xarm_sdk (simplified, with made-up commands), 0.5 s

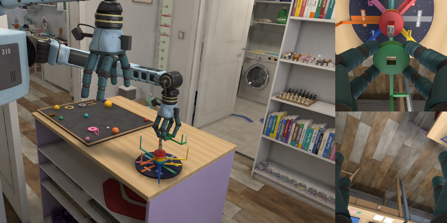R 562 -93 1219, 0 0 -100, 0 100 0, 112, tips 19 -66 131, 19 66 131, -19 66 131, -19 -66 131. L 608 299 937, 1 -2 -100, 43 90 -1, 28, tips 19 22 130, 19 -22 130, -19 -22 130, -19 23 130. Base. Camera 867 -644 1400, -25 90 -35, 95 30 9
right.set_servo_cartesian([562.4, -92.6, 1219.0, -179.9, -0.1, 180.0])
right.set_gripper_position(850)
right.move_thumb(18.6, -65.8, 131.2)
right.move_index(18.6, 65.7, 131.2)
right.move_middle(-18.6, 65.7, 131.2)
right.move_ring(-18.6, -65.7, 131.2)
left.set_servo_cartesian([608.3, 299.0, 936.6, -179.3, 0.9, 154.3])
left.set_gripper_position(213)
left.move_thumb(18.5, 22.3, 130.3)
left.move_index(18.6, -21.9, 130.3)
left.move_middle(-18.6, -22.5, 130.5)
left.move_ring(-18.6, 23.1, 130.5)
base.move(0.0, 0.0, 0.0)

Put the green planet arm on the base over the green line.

right.set_servo_cartesian([562.1, -92.5, 1219.0, -179.9, -0.2, 180.0])
left.set_servo_cartesian([585.9, 308.0, 912.2, -180.0, 0.2, 154.7])
left.set_gripper_position(98)
left.move_thumb(18.8, 11.9, 127.1)
left.move_index(18.6, -6.5, 125.5)
left.move_middle(-18.6, -5.7, 124.6)
left.move_ring(-18.6, 6.8, 125.5)
